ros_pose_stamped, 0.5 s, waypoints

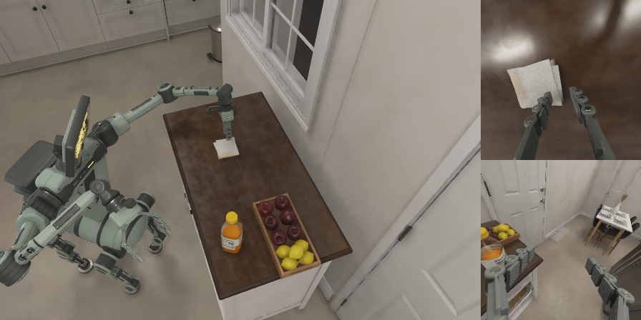R 628 -223 1208, 84 -27 -47, -31 -95 0, 100. L 555 488 948, 7 -8 -99, -62 78 -11, 37. Camera 1017 -536 2226, -22 56 -80, 93 37 1
right_pose: {position: {x: 0.6279, y: -0.2226, z: 1.2083}, orientation: {x: 0.846, y: -0.134, z: 0.510, w: 0.080}}
right_gripper: {position: 0.1003}
left_pose: {position: {x: 0.5548, y: 0.4879, z: 0.9479}, orientation: {x: -0.331, y: 0.942, z: -0.051, w: 0.018}}
left_gripper: {position: 0.0374}

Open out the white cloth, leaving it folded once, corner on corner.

right_pose: {position: {x: 0.6278, y: -0.2225, z: 1.2083}, orientation: {x: 0.846, y: -0.134, z: 0.510, w: 0.081}}
left_pose: {position: {x: 0.5532, y: 0.4873, z: 0.9293}, orientation: {x: -0.331, y: 0.942, z: -0.051, w: 0.017}}
left_gripper: {position: 0.0300}
